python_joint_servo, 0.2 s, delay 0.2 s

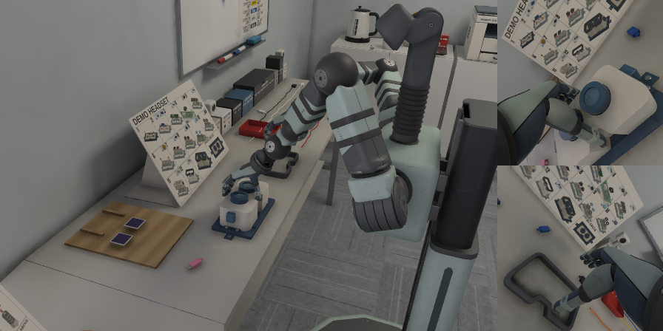R joints 147 67 49 128 65 7 -34, 453 -291 105, 1 2 -100, 100 3 1, 81, tips 13 -11 103, 18 89 104, 3 90 105, -11 90 102. L joints 156 -11 34 124 25 2 28, 453 39 72, 0 1 -100, -100 -1 0, 81, tips 13 10 103, 18 -88 104, 3 -89 105, -11 -89 102. Torso joints 561. Base. Camera 46 1076 752, 31 -83 -47, -93 -37 3
right.servo_j([2.570, 1.165, 0.847, 2.236, 1.142, 0.126, -0.592])
right.gripper.move(0.081)
right.move_thumb(0.013, -0.011, 0.103)
right.move_index(0.018, 0.089, 0.104)
right.move_middle(0.003, 0.090, 0.105)
right.move_ring(-0.011, 0.090, 0.102)
left.servo_j([2.719, -0.195, 0.593, 2.161, 0.436, 0.039, 0.491])
left.gripper.move(0.081)
left.move_thumb(0.013, 0.010, 0.103)
left.move_index(0.018, -0.088, 0.104)
left.move_middle(0.003, -0.089, 0.105)
left.move_ring(-0.011, -0.089, 0.102)
torso.move(0.561)
base.move(0.000, 0.000, 0.000)

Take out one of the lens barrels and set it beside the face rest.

right.servo_j([2.579, 0.918, 0.934, 2.280, 1.151, 0.048, -0.297])
left.servo_j([2.702, -0.183, 0.606, 2.161, 0.462, 0.049, 0.489])
left.gripper.move(0.075)
left.move_thumb(0.013, 0.006, 0.104)
left.move_index(0.018, -0.086, 0.105)
left.move_middle(0.003, -0.080, 0.105)
left.move_ring(-0.010, -0.080, 0.102)
